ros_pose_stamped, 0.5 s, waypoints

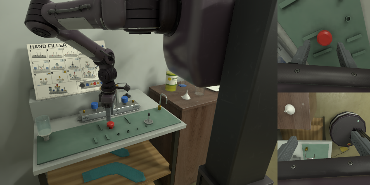R 419 -331 363, -1 0 -100, -96 -26 1, 110. L 389 271 80, 0 0 -100, -93 36 0, 54. Camera -404 382 531, 88 -28 -39, -31 -95 1
right_pose: {position: {x: 0.4194, y: -0.3311, z: 0.3629}, orientation: {x: 0.795, y: -0.607, z: -0.004, w: 0.001}}
right_gripper: {position: 0.1100}
left_pose: {position: {x: 0.3889, y: 0.2707, z: 0.0801}, orientation: {x: 0.566, y: -0.824, z: 0.000, w: 0.001}}
left_gripper: {position: 0.0539}

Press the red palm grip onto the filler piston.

right_pose: {position: {x: 0.4198, y: -0.3316, z: 0.3626}, orientation: {x: 0.795, y: -0.607, z: -0.004, w: 0.001}}
left_pose: {position: {x: 0.3866, y: 0.2712, z: 0.0706}, orientation: {x: 0.566, y: -0.824, z: 0.000, w: 0.001}}
